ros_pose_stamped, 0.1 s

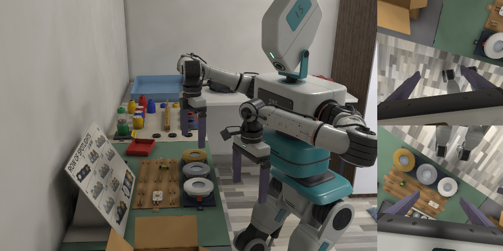R 431 -100 233, 0 0 -100, 0 100 0, 128. L 389 209 168, 0 0 -100, 0 -100 0, 128. Base. Camera 1006 1067 778, -40 -84 -36, -90 44 -1
right_pose: {position: {x: 0.4306, y: -0.0996, z: 0.2326}, orientation: {x: -0.001, y: -1.000, z: -0.001, w: 0.002}}
right_gripper: {position: 0.1280}
left_pose: {position: {x: 0.3894, y: 0.2092, z: 0.1683}, orientation: {x: 1.000, y: 0.001, z: -0.002, w: 0.000}}
left_gripper: {position: 0.1280}
base: {forward: 0.0000, left: 0.0000, turn_left: 0.000}

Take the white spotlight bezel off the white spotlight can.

right_pose: {position: {x: 0.4291, y: -0.0995, z: 0.2334}, orientation: {x: 0.000, y: -1.000, z: 0.000, w: 0.000}}
left_pose: {position: {x: 0.3880, y: 0.2093, z: 0.1690}, orientation: {x: 1.000, y: 0.001, z: 0.000, w: 0.000}}
base: {forward: 0.0160, left: 0.0002, turn_left: -0.010}
